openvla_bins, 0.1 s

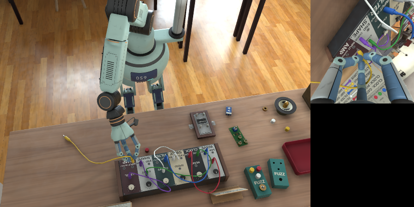R -99 216 1179, 31 92 22, 33 11 -94, 5, tips 0 -7 144, 12 4 145, -11 4 145. Base. Camera 1199, 1 -60 -80

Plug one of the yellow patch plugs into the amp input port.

128 128 128 128 128 128 0 128 128 128 128 128 128 128 128 128 128 128 128
